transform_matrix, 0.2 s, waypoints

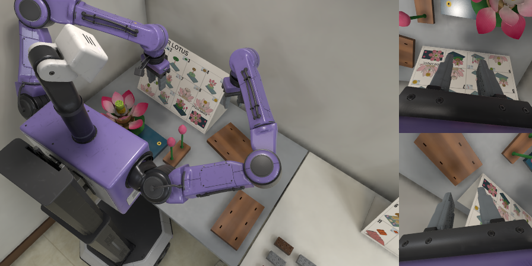R 478 -269 283, 0 1 -100, -71 71 0, 42. L 393 11 290, 0 1 -100, 15 99 1, 42. Base. Camera -150 -451 1085, 48 23 -85, 53 -85 7
right matrix: -0.708 -0.706 0.002 0.478 -0.706 0.708 0.007 -0.269 -0.006 0.003 -1.000 0.283; gripper: 0.042
left matrix: -0.989 0.151 0.004 0.393 0.151 0.989 0.006 0.011 -0.003 0.006 -1.000 0.290; gripper: 0.042
base: 0.000 0.000 0.000

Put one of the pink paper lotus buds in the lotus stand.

right matrix: -0.582 -0.813 0.000 0.516 -0.813 0.582 -0.005 -0.339 0.004 -0.003 -1.000 0.268
left matrix: -0.812 0.583 -0.002 0.344 0.583 0.812 0.000 -0.043 0.002 -0.001 -1.000 0.270
base: 0.000 0.000 0.001
